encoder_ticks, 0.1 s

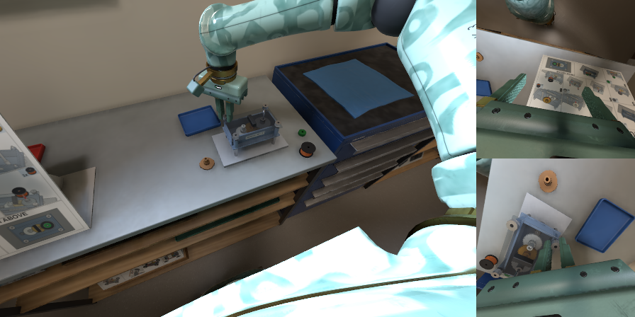R joints 119 25 -116 88 133 -86 129, 551 -134 925, 0 0 -100, 73 68 0, 16. L joints 147 68 -108 115 164 -133 95, 402 337 1106, 0 -1 -100, 1 100 -1, 110. Torso joints 255. Base. Head -21 55. Camera 169 -25 1278, 53 -21 -82, -36 -93 0
3403,2334,724,3049,3557,1066,3510,16,3717,2827,818,3355,3915,540,3134,110,255,0,0,2048,1809,2676

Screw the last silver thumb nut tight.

3393,2339,739,3049,3550,1052,3450,26,3717,2827,818,3355,3915,540,3134,110,255,0,0,2048,1809,2676
